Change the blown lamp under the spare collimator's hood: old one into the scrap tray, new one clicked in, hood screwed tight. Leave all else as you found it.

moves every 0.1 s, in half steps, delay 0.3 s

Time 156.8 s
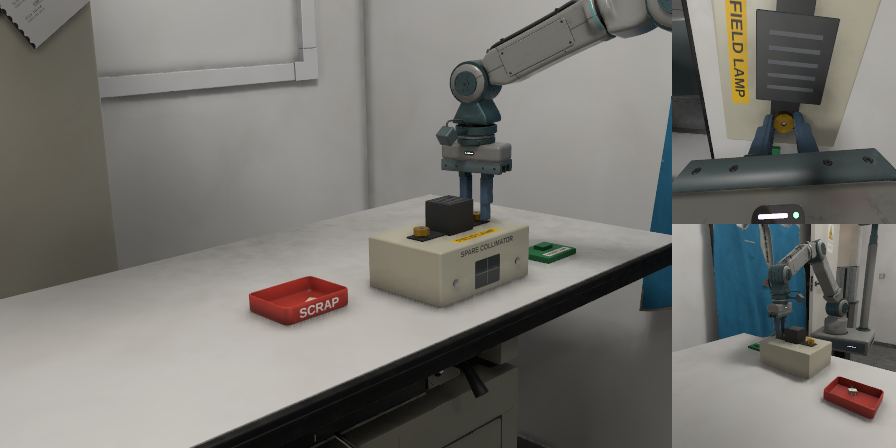C514 R559585588500600500422500562032e623498535

hold
R500482500
R500460500
R503440497503500503500
R510432491509500508500
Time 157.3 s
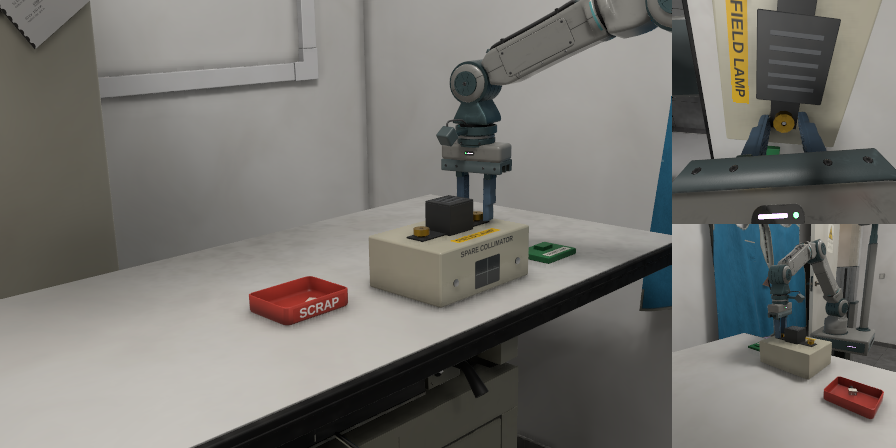C514 R559585588500600500421500562035e623498535

R517438482516500516500
R524448475522500522535
R527456474525500524500
R529460472525500524500
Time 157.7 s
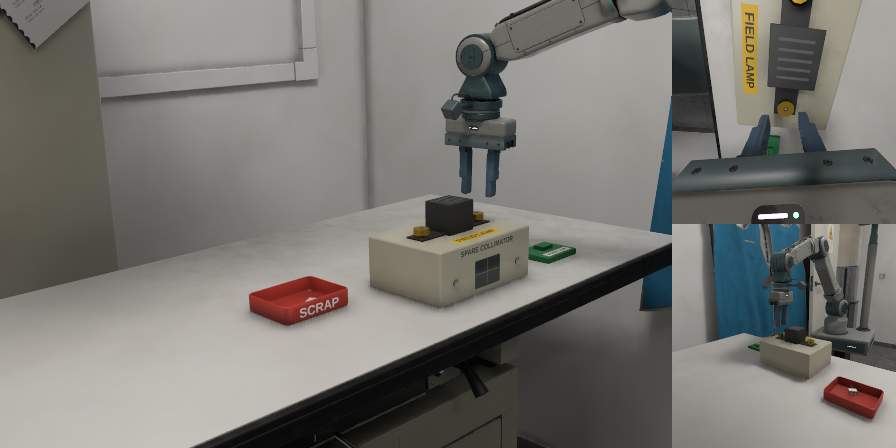C514 R560572587496600504421494561035e626493530

R529462472525500525500
R527462472525500525500
R524466475521500520500
R517474480518500515500
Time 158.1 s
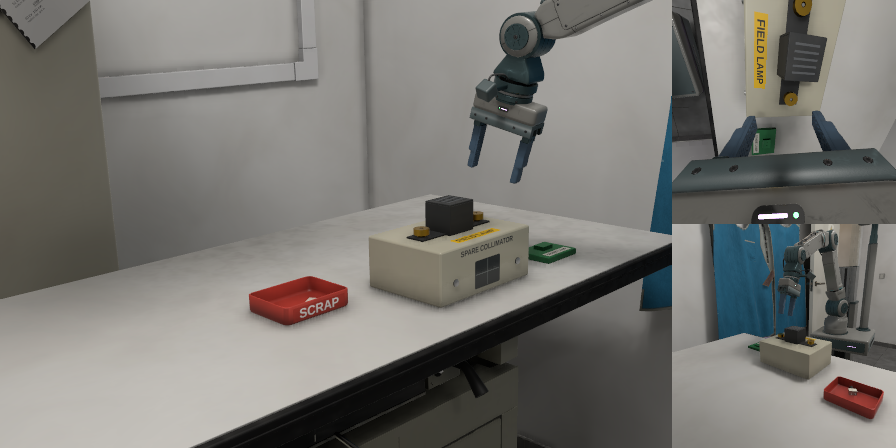C514 R565563582479595522424470558070e638483513

R510486491509500510500
hold
R501500502500500500500
hold
